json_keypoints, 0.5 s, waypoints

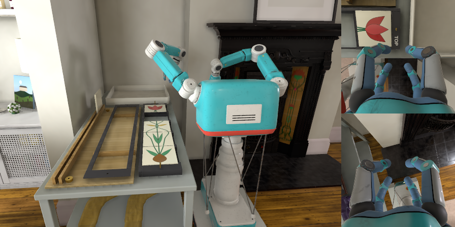R 468 -5 148, 50 -13 -86, -77 -53 -36, 41, tips 0 -27 123, 28 0 123, 0 27 123, -28 0 123. L 451 359 216, 1 42 -91, 70 64 31, 42, tips 0 28 123, 28 0 123, 0 -28 123, -28 0 123. Base. Camera -1135 493 562, 93 -9 -36, -10 -100 0
{"right": {"points": [408.9, 10.3, 250.9, 491.8, 11.1, 158.9, 444.8, -21.4, 136.7], "thumb": [0.0, -27.4, 123.1], "index": [27.6, 0.0, 122.9], "middle": [0.0, 27.4, 122.9], "ring": [-27.7, 0.0, 123.1]}, "left": {"points": [449.1, 308.9, 325.3, 472.4, 378.9, 225.7, 429.0, 339.1, 206.8], "thumb": [0.0, 27.6, 123.5], "index": [27.6, 0.0, 123.1], "middle": [0.0, -27.7, 123.4], "ring": [-27.6, 0.0, 123.1]}, "base": [0.0, 0.0, 0.000]}

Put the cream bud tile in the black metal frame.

{"right": {"points": [409.3, 10.2, 250.8, 492.5, 11.1, 158.9, 445.0, -21.6, 136.5], "thumb": [0.0, -28.1, 123.3], "middle": [0.0, 28.0, 123.7], "ring": [-28.0, 0.0, 123.5]}, "left": {"points": [443.7, 335.8, 324.5, 467.2, 406.0, 225.0, 423.4, 365.8, 205.9], "index": [28.1, 0.0, 123.6], "ring": [-27.2, 0.0, 123.2]}, "base": [0.1, -0.3, 0.005]}
